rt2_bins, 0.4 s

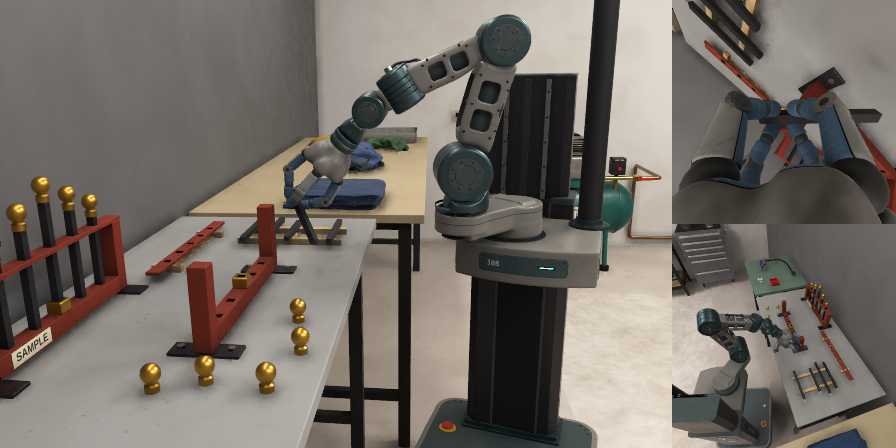R 270 -436 158, 5 -66 -75, 98 18 -9, 18, tips 0 -19 155, 19 0 157, 0 18 156, -18 0 156. Base. Camera 1462 195 452, -88 -40 -26, -40 91 -3

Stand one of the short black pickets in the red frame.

0 187 143 138 83 151 158 250 128 128 128 128 128 128 128 128 128 128 128 128 128 128 128
